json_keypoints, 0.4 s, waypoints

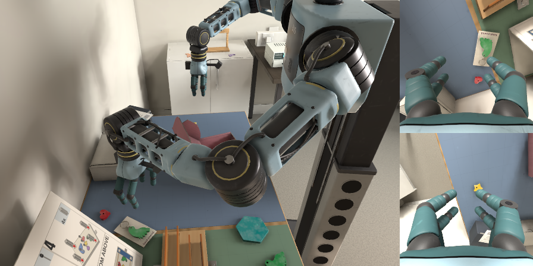R 406 -282 151, 0 0 -100, 0 100 0, 32, tips 19 -24 131, 19 24 131, -19 24 131, -19 -24 131. L 513 246 110, -1 0 -100, 29 96 0, 71, tips 18 44 132, 19 -44 131, -19 -43 131, -19 43 131. Base. Camera 269 753 690, 11 -80 -59, -99 -12 -2
{"right": {"points": [405.8, -281.6, 271.0, 406.0, -307.7, 151.0, 405.8, -255.9, 151.0], "thumb": [18.6, -24.2, 131.2], "index": [18.6, 23.9, 131.0], "middle": [-18.6, 24.4, 131.4], "ring": [-18.6, -24.1, 130.9]}, "left": {"points": [514.0, 246.4, 229.6, 526.0, 289.6, 109.4, 499.3, 202.7, 109.9], "thumb": [18.2, 43.6, 131.6], "index": [18.6, -43.6, 131.4], "middle": [-18.6, -43.5, 131.4], "ring": [-18.6, 43.3, 131.1]}, "base": [0.0, 0.0, 0.000]}

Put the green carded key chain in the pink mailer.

{"right": {"points": [405.0, -281.5, 271.4, 405.3, -307.2, 151.4, 405.3, -255.8, 151.4], "thumb": [18.9, -23.6, 131.1], "index": [18.6, 23.4, 130.7], "middle": [-18.6, 24.3, 131.4], "ring": [-18.6, -23.6, 130.5]}, "left": {"points": [545.4, 293.9, 195.6, 563.0, 336.4, 75.7, 527.5, 252.2, 75.5], "thumb": [18.2, 43.7, 131.5], "index": [18.6, -43.9, 131.5], "middle": [-18.6, -43.8, 131.4], "ring": [-18.6, 43.6, 131.1]}, "base": [0.1, 0.0, 0.000]}
